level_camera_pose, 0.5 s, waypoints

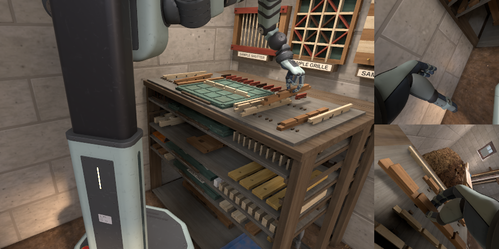R 429 234 916, 0 100 0, 58 0 -81, 13, tips 13 24 104, 19 49 105, 6 49 105, -8 35 48. L -421 659 942, -2 100 7, 19 8 -98, 81, tips 13 10 103, 18 -89 104, 3 -89 105, -11 -90 102. Base. Camera 1150, 1 40 92, 100 -3 0
R607559479500600500558500419013t500500500i500500500m500500500r500500500 L395665486498600507519508402081t500500500i500500500m500500500r500500500 B500500500

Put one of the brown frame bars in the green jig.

R601551493498600501581502441000t502520493i499492497m499492496 L395665485498600507518507402081
